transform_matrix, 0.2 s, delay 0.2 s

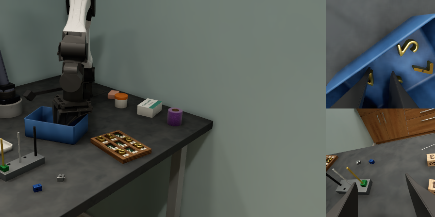R 277 -351 121, 87 34 -36, 28 -94 -19, 75. L 256 -8 31, -3 -4 -100, -90 44 1, 32. Camera 1101 -744 553, -50 78 -37, 82 56 8
right matrix: 0.399 0.285 0.872 0.277 -0.063 -0.940 0.336 -0.351 0.915 -0.189 -0.357 0.121; gripper: 0.075
left matrix: -0.443 -0.896 -0.029 0.256 -0.895 0.444 -0.040 -0.008 0.048 0.008 -0.999 0.031; gripper: 0.032

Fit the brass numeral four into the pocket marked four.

left matrix: -0.508 -0.861 0.020 0.262 -0.861 0.508 0.017 -0.003 -0.025 -0.008 -1.000 0.034
